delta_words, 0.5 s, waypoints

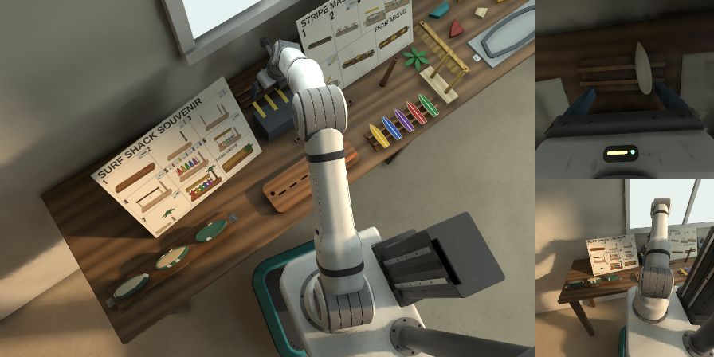R -7 1139 667, -23 96 14, 81 11 58, 110. Base. Camera 1184, -1 96 30, 100 1 0

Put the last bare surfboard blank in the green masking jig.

R right 10 up 11 away 28 tipaway 9 ccw 4 tipleft 1 close 54 B500500500
